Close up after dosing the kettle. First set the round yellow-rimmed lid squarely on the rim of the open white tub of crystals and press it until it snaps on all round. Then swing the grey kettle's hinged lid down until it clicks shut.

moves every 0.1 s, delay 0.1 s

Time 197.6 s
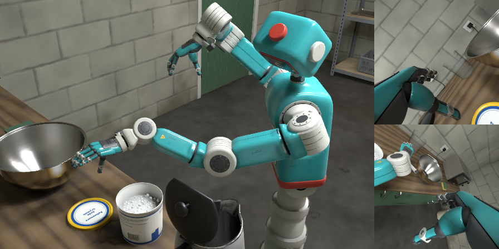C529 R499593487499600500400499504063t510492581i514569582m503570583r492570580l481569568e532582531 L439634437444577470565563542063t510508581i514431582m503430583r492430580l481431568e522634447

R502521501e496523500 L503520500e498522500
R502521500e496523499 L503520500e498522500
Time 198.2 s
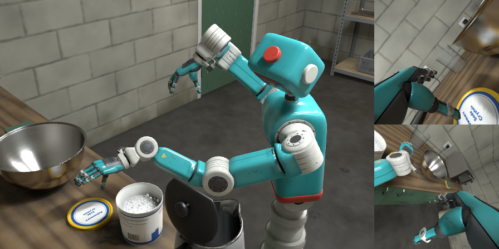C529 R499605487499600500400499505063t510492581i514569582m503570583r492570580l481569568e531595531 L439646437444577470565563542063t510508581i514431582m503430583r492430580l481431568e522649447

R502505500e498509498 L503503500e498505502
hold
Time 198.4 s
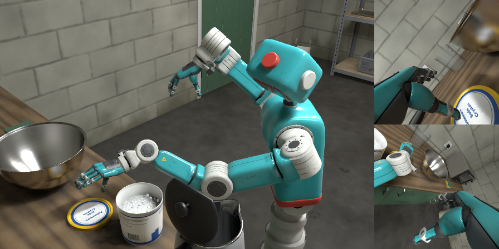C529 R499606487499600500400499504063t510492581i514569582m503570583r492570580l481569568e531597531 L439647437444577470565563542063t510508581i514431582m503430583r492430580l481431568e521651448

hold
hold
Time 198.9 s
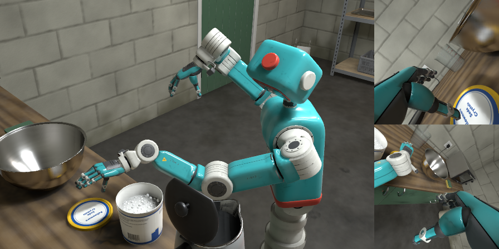C529 R499606487499600500400499504063t510492581i514569582m503570583r492570580l481569568e531597531 L439647437444577470565564542063t510506582i514432582m503431583r492431580l482433568e521651448

L497514494496501498500t500488500i500511500m500512500r500511500l500508503e498495491
L497514493496501498500t500490500i500510500m500511500r500511500l501509501e497494494
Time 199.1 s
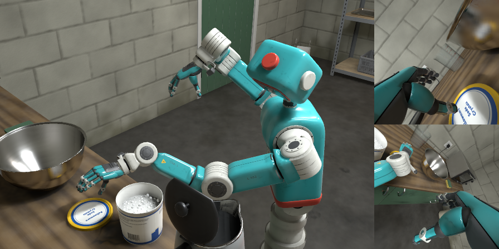C529 R499606487499600500400499505063t510492581i514569582m503570583r492570580l481569568e531597531 L438650436445577468566564539044t510496582i514443583m503441583r492441580l481439571e521651446

L497514494496501498500i500503500m500503500r500507500
L498513495496501498500t502476494i500513498m500508499r500505500l500506500
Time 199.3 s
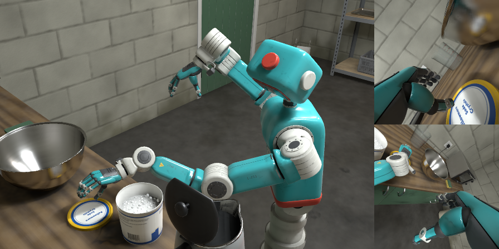C529 R499606487499600500400499505063t510492581i514569582m503570583r492570580l481569568e531597531 L437653434445577466567564537033t510491582i514448583m503447583r492447580l482445572e521650445

L500512496t501490498i500506499m500503499
L501510497499500499500t500503500i500500499m500502500
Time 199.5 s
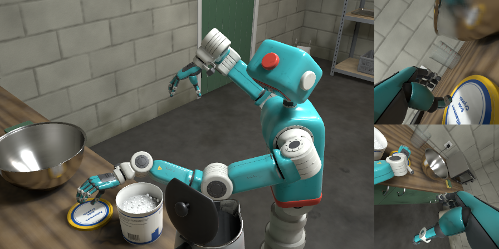C529 R499606487499600500400499505063t510492581i514569582m503570583r492570580l481569568e531597531 L436656433446577464568564535017t511479581i514454582m503450582r492449580l482448572e521650445

L502509498499500499500i500495500
L502508500i500496501
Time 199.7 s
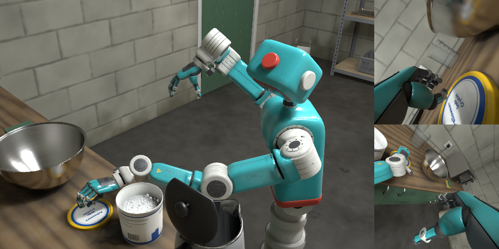C529 R499606487499600500400499505063t510492581i514569582m503570583r492570580l481569568e531597531 L435659433447577464569564535021t511482581i514453582m503451582r492450580l482449572e520649445

L503508500
L503506500
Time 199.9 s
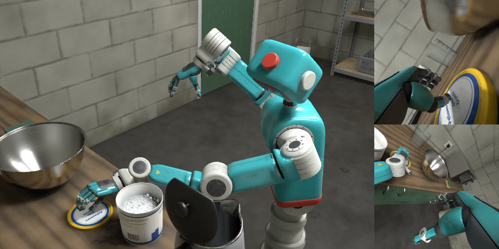C529 R499606487499600500400499505063t510492581i514569582m503570583r492570580l481569568e531597531 L435661433447577464569564534026t510486582i514450583m503450583r492450580l482449572e520649445

L503505499t500503501
L503503499t500506502
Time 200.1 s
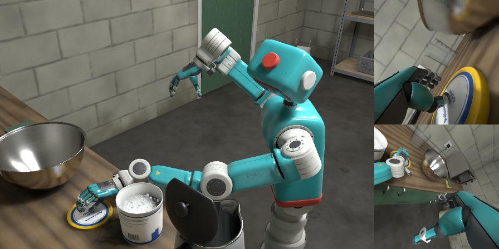C529 R499606487499600500400499505063t510492581i514569582m503570583r492570580l481569568e531597531 L435662433447577464569564534021t510481581i514450583m503450583r492450580l482449572e520648445

Lt500509502
Lt500511502
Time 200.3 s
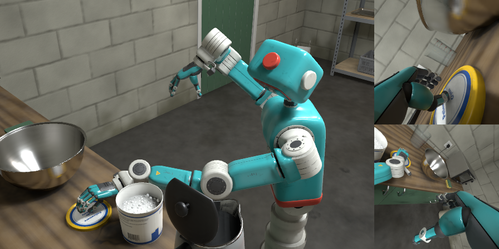C529 R499606487499600500400499505063t510492581i514569582m503570583r492570580l481569568e530597531 L435662433447577464569564534020t510480581i514450583m503450583r492450580l482449572e520648445

Lt500513502
L507501503t500514502
L512501507t500516501
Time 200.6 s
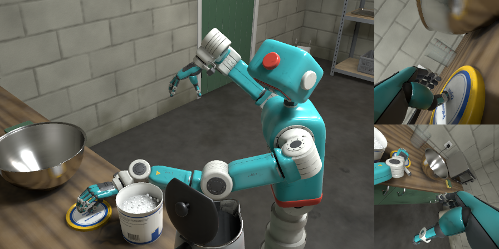C529 R499607487499600500400499505063t510492581i514569582m503570583r492570580l481569568e530597531 L435662433447577464569564534020t510480581i514450583m503450583r492450580l482449572e521650445

L518501512t500517501
L523501517t500519501
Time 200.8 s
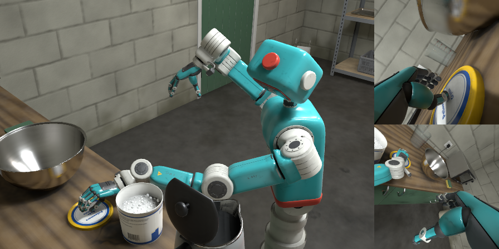C529 R499607487499600500400499504063t510492581i514569582m503570583r492570580l481569568e530597531 L438662435447577464569564534021t510481581i514450583m503450583r492450580l482449572e523655445

L525501519t500520501e512523500
L523501518t501521501e510517497
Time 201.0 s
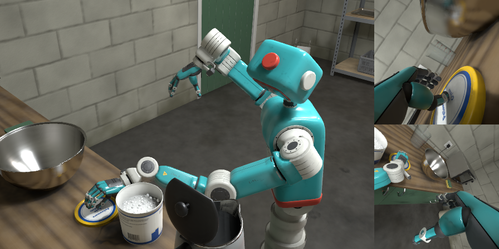C529 R499606487499600500400499505063t510492581i514569582m503570583r492570580l481569568e531597531 L443661440447576464569564534022t510482581i514450583m503450583r492450580l482449572e526660446

L515502512t501521500e506509498
Lt501522500
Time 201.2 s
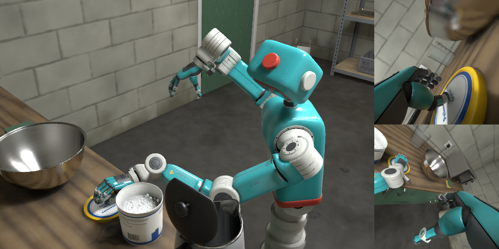C529 R499606487499600500400499505063t510492581i514569582m503570583r492570580l481569568e531597531 L446661442447576464569564534023t509483582i514450583m503450583r492450580l482449572e527662445

Lt502522500
Lt502523499
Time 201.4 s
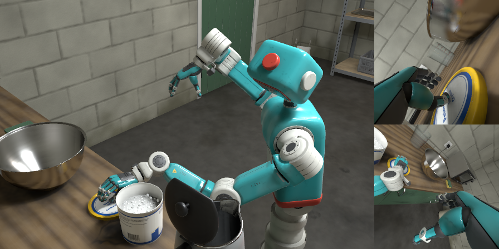C529 R499606487499600500400499505063t510492581i514569582m503570583r492570580l481569568e531597531 L447661443447576464569564534023t509483582i514450583m503450583r492450580l482449572e527662445

L503503500t502524499
L507503504t502524499
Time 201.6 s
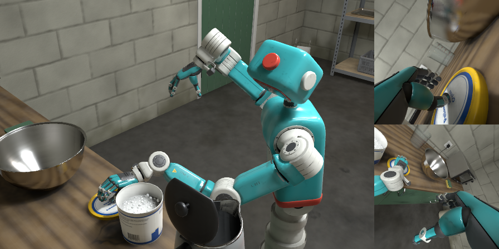C529 R499607487499600500400499505063t510492581i514569582m503570583r492570580l481569568e530597531 L447661443447576464569564534024t510484581i514450583m503450583r492450580l482449572e527662445

L512503509t502524499e504505496
L519503516e505507493
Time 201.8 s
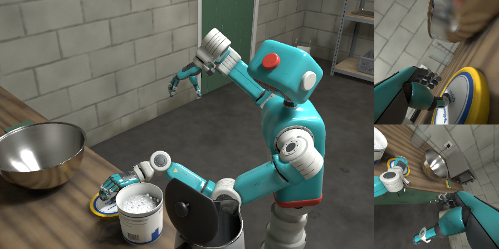C529 R499607487499600500400499505063t510492581i514569582m503570583r492570580l481569568e530597531 L449661445447576464569564534025t510485581i514450583m503450583r492450580l482449572e528663445

L525503521t502522499e507508493
L528503524t503521499e506507495
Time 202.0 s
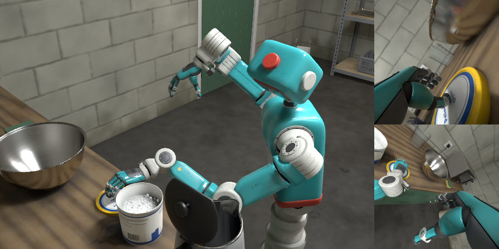C529 R499606487499600500400499504063t510492581i514569582m503570583r492570580l481569568e531597531 L455661450447576464569564534025t510485581i514450583m503450583r492450580l482449572e529665443

L528503523t503520499e505506496
L523502519t502519499e504504499
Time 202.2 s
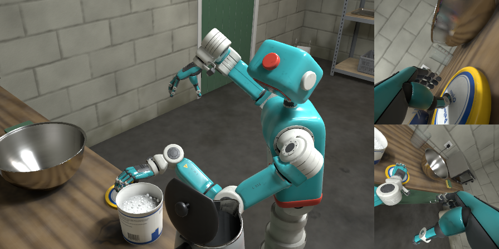C529 R499607487499600500400499505063t510492581i514569582m503570583r492570580l481569568e530597531 L460661454447576464569564534025t511485581i514450583m503450583r492450580l482449572e530666442

L516499514t502517500
L511491509499500501500t501515500
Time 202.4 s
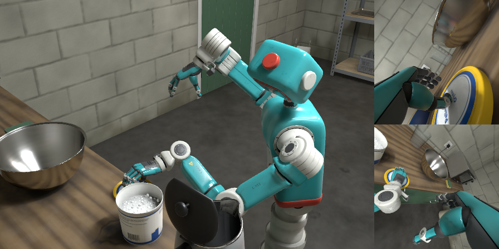C529 R499606487499600500400499504063t510492581i514569582m503570583r492570580l481569568e530597531 L462661456447576464569564534028t512488581i514450583m503450583r492450580l482449572e531667442

L509484506498500503500t501512500
L515487510496499508500t500505499
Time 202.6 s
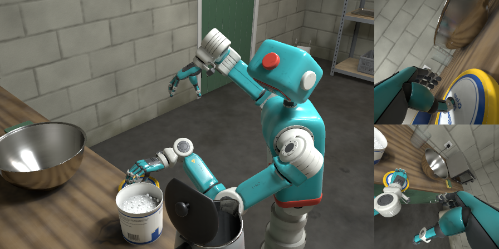C529 R499607487499600500400499505063t510492581i514569582m503570583r492570580l481569568e531597531 L463658457445575463567566533038t513498581i514450583m503450583r492450580l482449572e531667443

L522494515494498514500t498493501
L526499517492498517500t497490501
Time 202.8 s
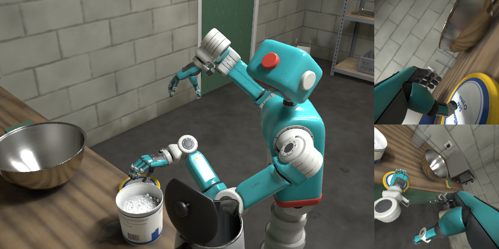C529 R499607487499600500400499505063t510492581i514569582m503570583r492570580l481569568e531597531 L467656460439568459560573531037t512497581i514450583m503450583r492450580l482449572e532669444

L526500518491498517500t498491501
L524503517491498517500
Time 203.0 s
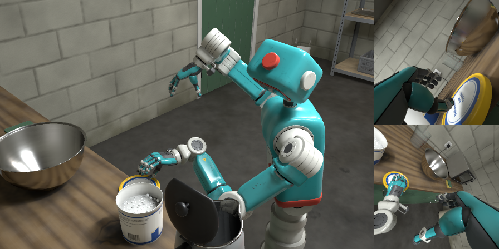C529 R499606487499600500400499505063t510492581i514569582m503570583r492570580l481569568e531597531 L473656464432557454550582527030t510490582i514450583m503450583r492450580l482449572e535671444

L521506515491498517500
L517512511490497517500
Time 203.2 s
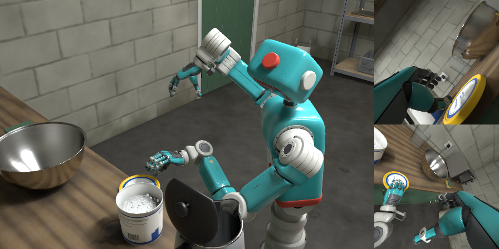C529 R499606487499600500400499505063t510492581i514569582m503570583r492570580l481569568e531597531 L478657468425541448536591521028t510488582i514450583m503450583r492450580l482449572e537673445

L512517508490497517500
L509520506490497517500
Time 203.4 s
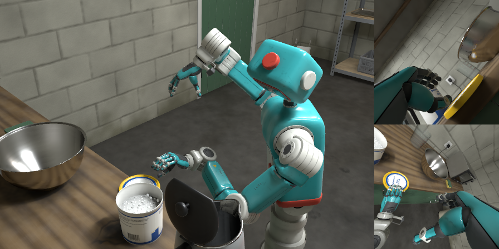C529 R499606487499600500400499505063t510492581i514569582m503570583r492570580l481569568e531597531 L479660469422531445527595516028t510488582i514450583m503450583r492450580l482449572e539674445

L507520504490497516500
L501516499492498513500
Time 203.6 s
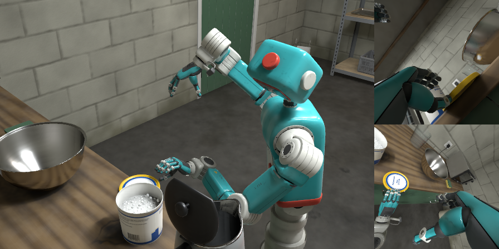C529 R499607487499600500400499505063t510492581i514569582m503570583r492570580l481569568e531597531 L481664470421517441514599509028t510488582i514450583m503450583r492450580l482449572e540675447

L494511493494498510500
L488505489496498507500
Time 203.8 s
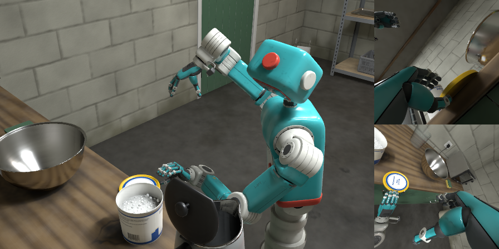C529 R499607487499600500400499505063t510492581i514569582m503570583r492570580l481569568e531597531 L479667468421506439505600504028t510488582i514450583m503450583r492450580l482449572e539675447

L487501488497499504500
L492499491
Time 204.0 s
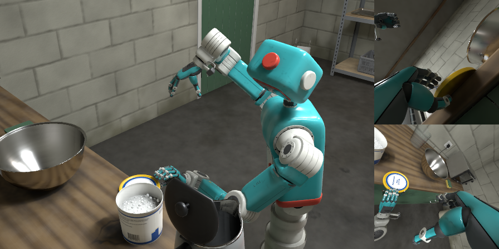C529 R499607487499600500400499505063t510492581i514569582m503570583r492570580l481569568e531597531 L476667466421503439503600502028t510488582i514450583m503450583r492450580l482449572e538673447

L498499496500500501500
hold
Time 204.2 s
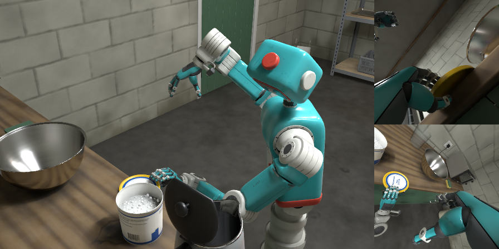C529 R499607487499600500400499505063t510492581i514569582m503570583r492570580l481569568e531597531 L475667465421503439502600502028t510488582i514450583m503450583r492450580l482449572e537673447

L501499500
hold
Lt500495500i500506500m500505500r500505500l500506500
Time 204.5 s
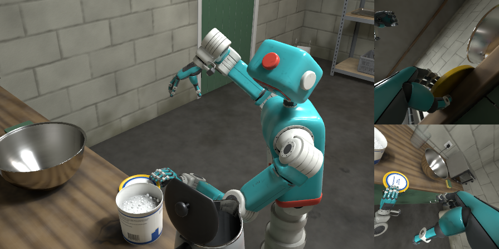C529 R499606487499600500400499505063t510492581i514569582m503570583r492570580l481569568e531597531 L475667466421503439502600502028t510488582i514450583m503450583r492450580l482449572e537673447

L503498503
L504497505t500495500i500507500m500505500r500505500l500505500
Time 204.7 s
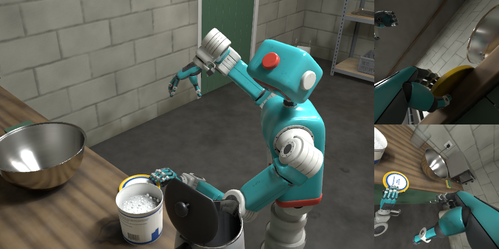C529 R499607487499600500400499505063t510492581i514569582m503570583r492570580l481569568e531597531 L476667466421503439502600502019t510484582i514455583m503454583r492454580l482454572e537673448

L504497504t500495500i500507500m500505500r500506500l500505500
Lt500495500i500506500m500505500r500506500l500505500
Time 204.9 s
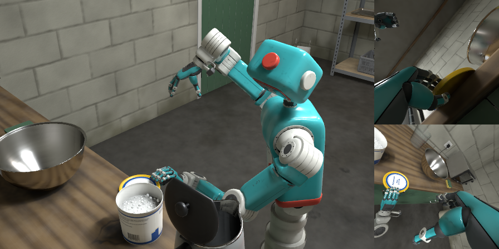C529 R499607487499600500400499505063t510492581i514569582m503570583r492570580l481569568e531597531 L476666467421503439502600502013t510481582i514459583m503457583r492458581l481457572e537673448

Lt500496500i500507500m500505500r500506500l500505500
Lt500495500i500507500m500505500r500506500l500505500
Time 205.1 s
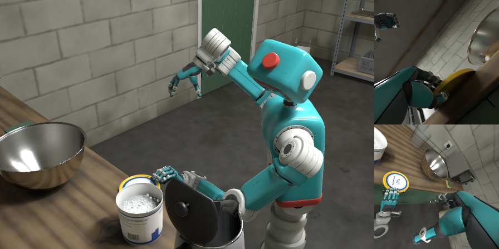C529 R499607487499600500400499505063t510492581i514569582m503570583r492570580l481569568e531597531 L476666467421503439502600502009t510479582i514462584m503460583r492460581l481459572e537673448

Lt500495500i500506499m500505500r500506500l500505500
Lt500498500i500503499m500505500r500506500l501505500
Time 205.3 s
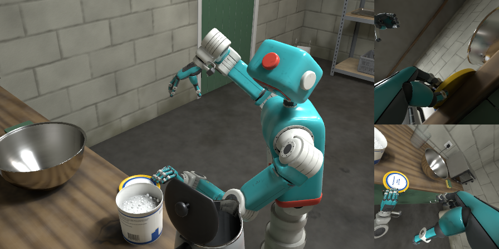C529 R499607487499600500400499505063t510492581i514569582m503570583r492570580l481569568e531597531 L476666467421503439502600502005t510478583i514464584m503463583r492464581l481462572e537673448

Lt500500499m500505500r500501499l501504500
Lt501488496i499507498m500501499r500503499l501506500
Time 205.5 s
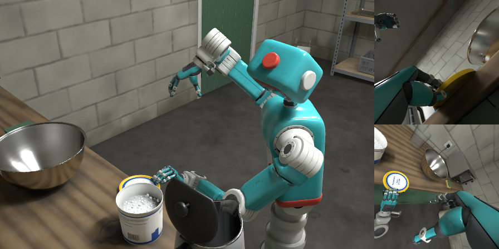C529 R499607487499600500400499505063t510492581i514569582m503570583r492570580l481569568e531597531 L476666467421503439502600502005t510481583i514466583m503465583r491465581l482465572e537673448

Lt502478492i499510496m500502498
L502499499t503473488i499513494m500503497r501503499
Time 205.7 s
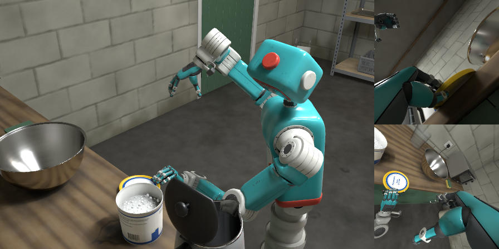C529 R499607487499600500400499505063t510492581i514569582m503570583r492570580l481569568e531597531 L476666467421503439502600502003t510477582i514465583m502464583r491465581l482469572e537673448

Lt502478489i498515493m501506496r501505498
Lt501481491i498517492m501507496r502507497
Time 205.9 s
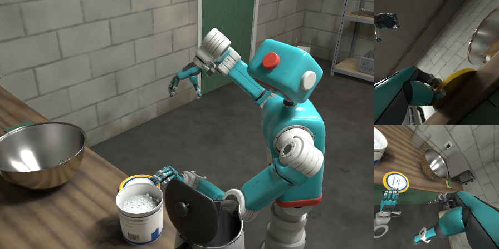C529 R499607487499600500400499505063t510492581i514569582m503570583r492570580l481569568e530597531 L476666467421503439502600502000t511474581i514464584m503464583r491464581l482470572e537673448

hold
hold
L501493500
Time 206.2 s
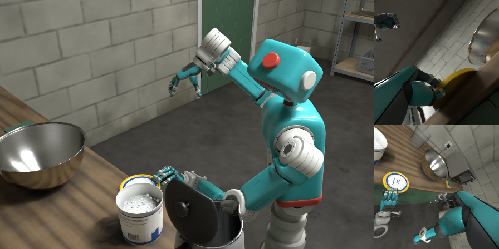C529 R499607487499600500400499504063t510492581i514569582m503570583r492570580l481569568e530597531 L476666467421503439502600502001t510475582i513465584m503464582r492464581l482470572e537673448

L501484500500499500500
L501469500500497501500
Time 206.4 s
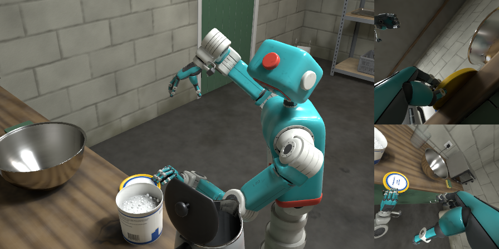C529 R499607487499600500400499505063t510492581i514569582m503570583r492570580l481569568e530597531 L476664467421503439502600502000t510475582i513465583m503465582r492465581l482470572e537673447

L501457500499495501500i499515493m500505498r500505497
L501450501498493502500
